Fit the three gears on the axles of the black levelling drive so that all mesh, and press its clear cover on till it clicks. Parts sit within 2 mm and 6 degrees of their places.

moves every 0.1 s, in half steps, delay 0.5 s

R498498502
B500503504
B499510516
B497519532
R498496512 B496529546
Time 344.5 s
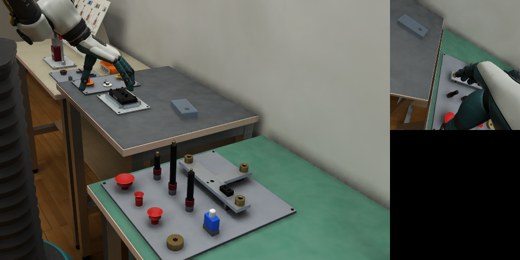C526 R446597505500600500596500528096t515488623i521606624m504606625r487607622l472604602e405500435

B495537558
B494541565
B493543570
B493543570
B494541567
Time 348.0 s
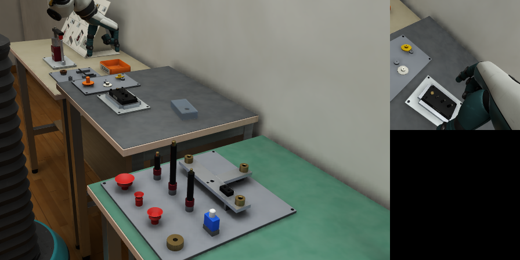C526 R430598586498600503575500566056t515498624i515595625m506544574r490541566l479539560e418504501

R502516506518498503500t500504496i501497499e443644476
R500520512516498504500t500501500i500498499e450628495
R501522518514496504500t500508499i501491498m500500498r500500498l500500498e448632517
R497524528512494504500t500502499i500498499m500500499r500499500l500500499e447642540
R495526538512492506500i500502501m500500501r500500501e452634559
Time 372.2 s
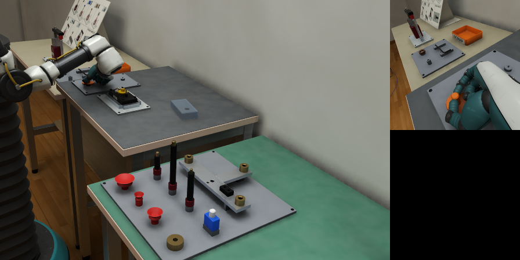C526 R404637622430569520527500596002t518534606i518557608m507544569r490540561l479540555e369612541

R541438459m500501498r499501499
R558454442
R570470430
R576482424t500508496i502488493m500501499r500501499l500501499
R576490426
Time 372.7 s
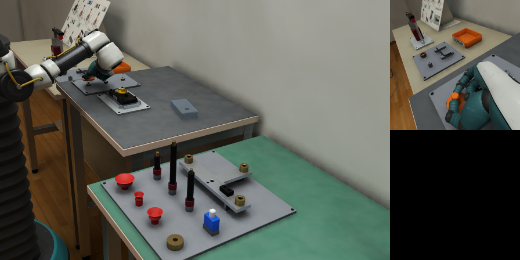C526 R405632621430569520527500596001t518534606i518557608m507544565r490541558l479541553e370612540

R574494426
R572494428
R572494428
R566494434
R554494444
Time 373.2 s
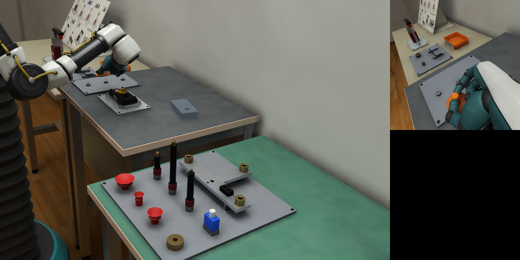C526 R422623604430569520527500596002t518534606i518557608m507545563r490542556l478542551e388604523

R537500463
R515512482
R500514496
R496506500
hold
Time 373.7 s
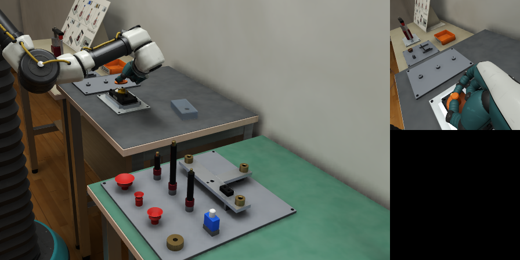C526 R442622586430568520527500596002t517534606i518557608m507545562r490542556l478542551e401592512

hold
R498500500502500504500
R498506502508498512500
R498508502510498512500
R498508502506500506500
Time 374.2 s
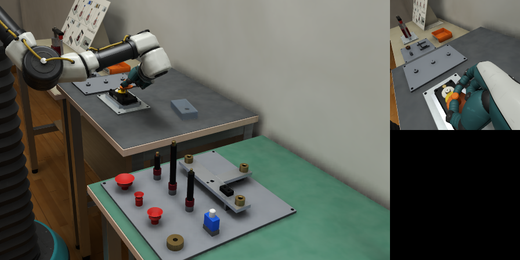C526 R445625582430568520527500596002t517534606i518557608m507545562r490542556l478542551e403590513

R496508502
R496506500
R498506500
R498506500
R498506500
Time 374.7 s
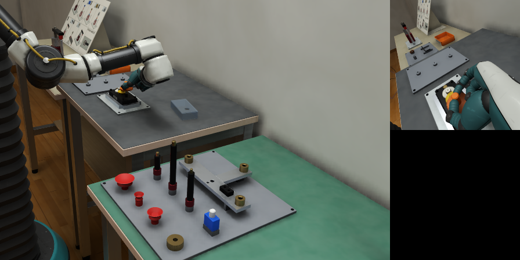C526 R445626583425563522526497596002t517534606i518557608m507545562r490542556l478542551e404590515

R498506500
R498504500
hold
R498498500
hold
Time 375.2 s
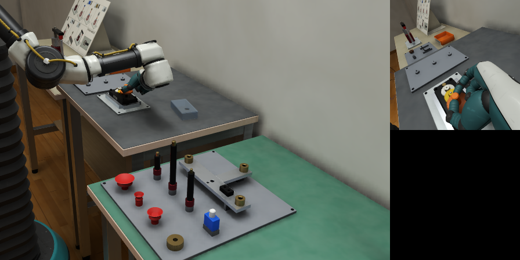C526 R445629583425562523527497596002t517534606i518557608m507545562r490542556l478542551e404590516

hold
Rt500504499i501494497
R498496500t499500500i500499500
R498494500t500498500i500502500
R496490502t500495501i500504499
R496474502t499489500i499512499m500499503r500499502l500499501
R500458500500502500500t497478503i497523499m500499506r500497503l501497503
R516452494498512496500t498486501i498517500r500499506l501498506
R534462489496522492500m499500506r500499504l500499504
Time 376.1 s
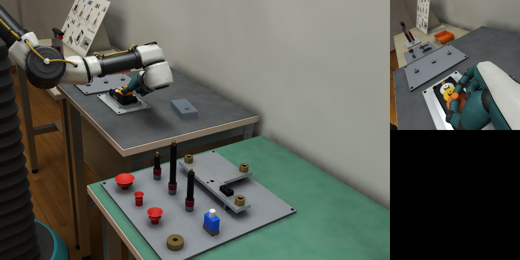C526 R445630583425563523527497596003t517534606i518558609m507545562r490542556l478542551e404591517

R552478483496530488500t501500499m499500506r500500503l500500503
R561492480494534486500m500499505r500500502l500500502
R567500480492536486500r500500502
R568500482492536488500r500500502l500500502
R568498482490536488500m500500501r500500502
